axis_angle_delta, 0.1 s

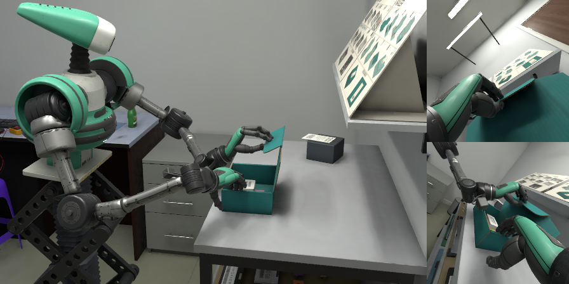R 530 -147 64, 20 44 -88, 33 81 48, 62, tips 15 8 125, 21 85 126, 4 86 125, -12 86 122, -28 88 109. L 634 -6 189, 100 -3 -4, -4 -1 -100, 4, tips 15 -39 124, 21 -56 126, 3 -59 128, -13 -56 122, -27 -58 109. Base. Camera 721 -1409 636, -17 94 -30, 98 18 -1

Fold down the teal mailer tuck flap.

right position: 0.1 -0.1 -0.6; rotation: -0.62 0.78 0.08 1.1; gripper: 4.8; thumb: 0.0 0.0 0.0; index: 0.0 0.0 -0.1; middle: 0.1 -1.2 -0.1; ring: 0.0 0.0 0.0; little: 0.0 0.0 0.0
left position: 0.6 0.1 -1.6; rotation: -0.10 0.92 -0.38 1.0; gripper: 0.0; thumb: 0.3 -1.9 -0.8; index: -0.1 1.2 -0.5; middle: 0.1 1.6 -0.7; ring: 0.0 0.5 -0.2; little: -0.1 0.0 0.0
base: 0.0 0.0 0.0
